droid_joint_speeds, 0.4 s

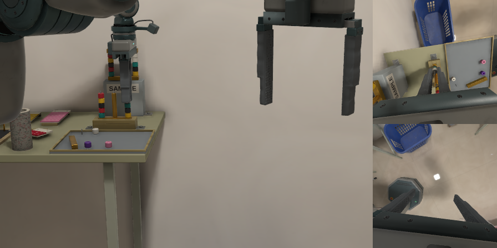R joints -2 108 4 130 -75 80 -140, 389 -460 1036, 0 0 -100, 0 -100 0, 128. L joints 84 26 -88 51 86 -86 -33, 789 289 890, 0 0 -100, -84 -54 0, 15. Torso joints 701. Camera -477 -885 1244, 77 59 -25, 60 -80 -2

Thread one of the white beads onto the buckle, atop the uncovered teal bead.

[-0.01, 0.00, 0.00, 0.00, 0.00, 0.00, 0.00, 0.00, 0.00, 0.00, 0.00, 0.00, 0.00, 0.00, 0.01, 0.92, 0.000]
